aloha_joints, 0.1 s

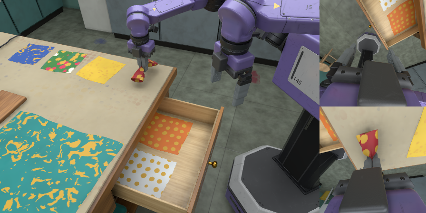R joints 124 50 52 70 79 107 115, 581 -412 911, 0 0 -100, 67 -74 0, 6. L joints 153 -5 42 69 20 -106 74, 478 -12 1072, 0 0 -100, 0 -100 0, 94. Torso joints 605. Camera 816 384 1510, -24 -66 -71, -92 39 -4
[2.679, -0.090, 0.725, 1.209, 0.344, -1.844, 1.291, 1.00, 2.161, 0.879, 0.914, 1.215, 1.382, 1.867, 2.014, 0.07, 0.605]

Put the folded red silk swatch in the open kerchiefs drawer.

[2.692, -0.045, 0.711, 1.315, 0.280, -1.737, 1.227, 0.57, 2.163, 0.868, 0.925, 1.247, 1.384, 1.864, 2.058, 0.06, 0.605]
